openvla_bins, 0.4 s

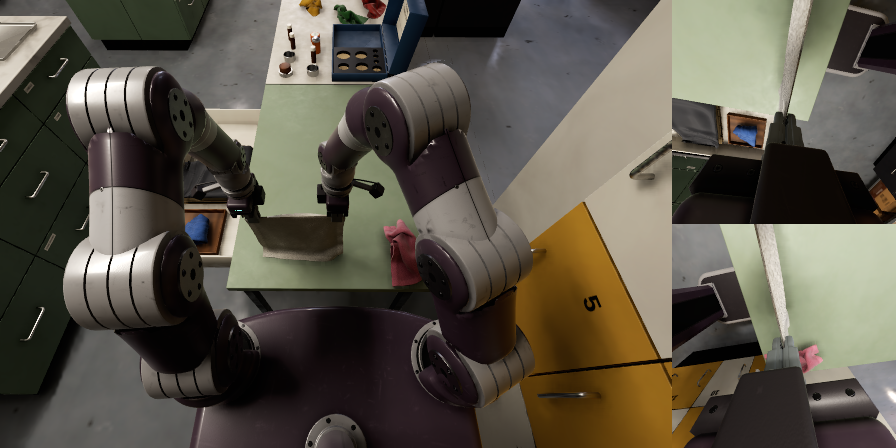R 3 -21 772, -1 50 87, 0 -87 50, 4. L -211 -18 774, 1 49 87, 0 87 -49, 5. Base. Head 0 60. Camera 1023, 0 -50 -87

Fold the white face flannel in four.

128 112 165 132 129 128 6 128 111 164 131 128 129 0 128 128 128 128 128
